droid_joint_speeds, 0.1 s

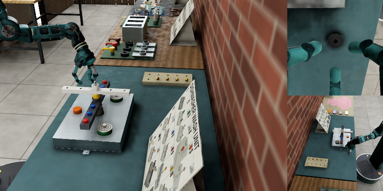R joints -2 11 77 -36 -69 -113, 479 -44 873, 0 0 -100, -55 84 0, 48, tips 0 -32 152, 28 16 152, -28 16 152. Torso joints 840. Base. Camera 292 -1340 1504, 30 82 -49, 94 -35 0

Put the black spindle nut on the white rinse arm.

[-0.01, 0.00, -0.05, -0.01, 0.03, 0.03, 0.68, 0.000, 0.000, 0.000, 0.000, 0.000, 0.000, 0.000, 0.000, 0.000, 0.000, 0.000, 0.000, 0.00]
